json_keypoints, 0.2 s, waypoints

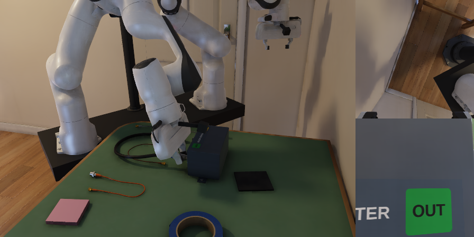R 594 -187 42, 37 14 -92, 63 -76 14, 27. L 300 536 206, 14 -8 -99, -49 -87 0, 80. Camera 1194 -554 495, -77 47 -43, 53 84 -4
{"right": {"points": [550.0, -203.7, 152.2, 579.3, -169.1, 38.6, 609.2, -205.1, 45.2]}, "left": {"points": [283.7, 546.0, 324.0, 275.8, 492.9, 205.6, 324.8, 580.1, 205.5]}}

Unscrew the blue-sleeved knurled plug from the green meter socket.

{"right": {"points": [577.7, -239.3, 150.7, 580.0, -171.5, 48.9, 609.3, -206.8, 37.1]}, "left": {"points": [284.1, 545.7, 324.0, 276.1, 492.7, 205.6, 325.1, 579.9, 205.5]}}
